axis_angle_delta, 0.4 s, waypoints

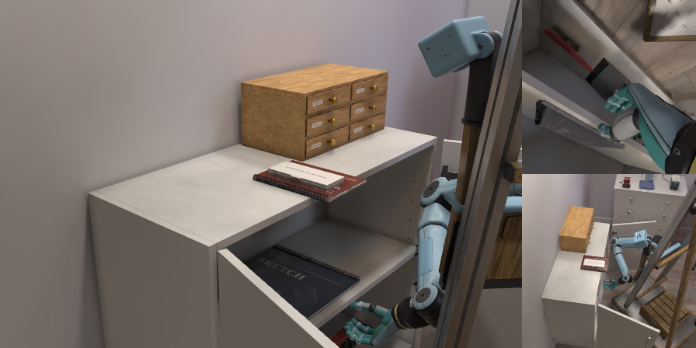R 432 337 433, 67 74 -2, -1 -1 -100, 33, tips 15 23 125, 21 71 125, 4 71 126, -13 71 121, -27 73 110. Camera -793 647 1270, 94 -6 -35, -6 -100 0

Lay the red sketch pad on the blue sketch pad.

position: -0.2 0.0 10.2; gripper: 3.2; thumb: 0.0 0.0 0.0; index: 0.0 0.0 0.0; middle: 0.0 0.0 0.0; ring: 0.0 -0.1 0.0; little: 0.0 0.0 0.0
